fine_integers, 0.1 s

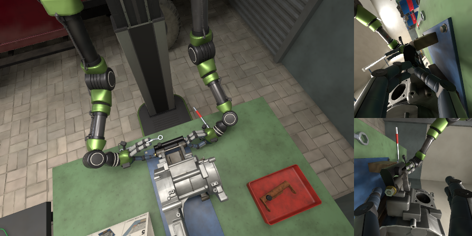R 466 -137 917, 0 100 -7, -17 6 98, 126, tips 0 -75 146, 12 74 147, -12 74 147. L 480 47 864, 0 -100 1, 48 -1 -88, 5, tips 0 11 144, 12 -12 146, -12 -11 146. Base. Camera 721 -56 1682, -43 10 -90, 33 94 -5
46604,-13720,91685,-1863,22028,20629,12610,0,-7501,14559,1151,7416,14708,-1151,7402,14672,48050,4712,86382,4919,19291,-19536,476,0,1052,14362,1152,-1154,14572,-1152,-1113,14565,0,0,0

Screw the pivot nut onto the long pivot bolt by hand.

47323,-14495,90160,-858,22114,21492,10970,0,-6314,14557,1152,6234,14704,-1152,6213,14670,48022,4690,86365,4922,19316,-19506,0,0,953,14313,1152,-1054,14522,-1151,-1063,14515,28,-1,3
